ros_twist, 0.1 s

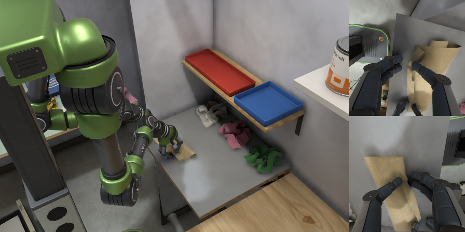R 398 43 923, 14 0 -99, -99 0 -14, 18, tips 0 -18 145, 12 17 147, -12 17 146. L 362 202 922, 13 0 -99, 99 9 13, 19, tips 0 19 145, 12 -17 147, -12 -17 147. Base. Camera -50 -884 1997, 35 68 -64, 86 -50 -7

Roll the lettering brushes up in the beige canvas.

right_twist: {linear: {x: 0.005, y: -0.008, z: 0.069}, angular: {x: 0.00, y: 0.00, z: 0.00}}
right_gripper: {position: 0.019}
right_thumb: {thumb_x: 0.000, thumb_y: 0.000, thumb_z: 0.000}
right_index: {index_x: 0.000, index_y: 0.000, index_z: 0.000}
right_middle: {middle_x: 0.000, middle_y: 0.000, middle_z: 0.000}
left_twist: {linear: {x: 0.014, y: -0.001, z: 0.066}, angular: {x: 0.00, y: 0.00, z: 0.00}}
left_gripper: {position: 0.019}
left_thumb: {thumb_x: 0.000, thumb_y: 0.000, thumb_z: 0.000}
left_index: {index_x: 0.000, index_y: 0.000, index_z: 0.000}
left_middle: {middle_x: 0.000, middle_y: 0.000, middle_z: 0.000}
cmd_vel: {linear: {x: 0.000, y: 0.000}, angular: {z: 0.00}}
